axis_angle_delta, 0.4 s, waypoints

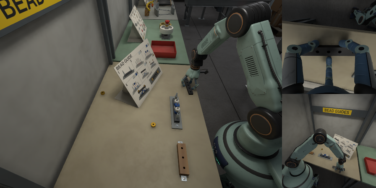R 127 -472 16, 0 0 -100, 45 89 0, 58, tips 0 -37 146, 32 19 147, -32 18 146. Base. Camera 449 312 703, 3 -70 -71, -100 -4 -1

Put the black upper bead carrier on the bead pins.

position: 0.0 0.0 0.0; rotation: -0.98 -0.20 0.00 0.1; gripper: 4.8; thumb: 0.0 0.5 0.0; index: -0.4 -0.3 0.0; middle: 0.4 -0.2 0.0
